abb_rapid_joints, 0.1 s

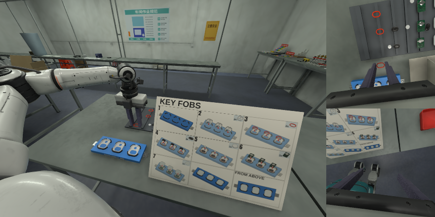R joints 130 51 -88 119 -50 106 -106, 300 -200 1072, 0 0 -100, 0 -100 0, 128. L joints 116 71 -113 105 -82 89 51, 425 383 884, 0 0 -100, 32 -95 0, 32. Torso joints 276. Base. Camera 145 47 1263, 70 44 -57, 53 -85 0
T_ROB_R: MoveAbsJ [130.5,51.4,-87.5,119.3,-50.0,105.7,-105.7], vmax, fine, tool0;
T_ROB_R: g_MoveTo 128.0;
T_ROB_L: MoveAbsJ [115.6,71.0,-113.2,105.3,-81.9,88.8,51.0], vmax, fine, tool0;
T_ROB_L: g_MoveTo 31.8;
Set_torso [276.3];
Set_base [0.0,0.0,0.0];

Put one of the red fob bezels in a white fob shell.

T_ROB_L: MoveAbsJ [117.4,80.7,-111.7,118.0,-83.4,92.8,55.0], vmax, fine, tool0;
T_ROB_L: g_MoveTo 30.4;
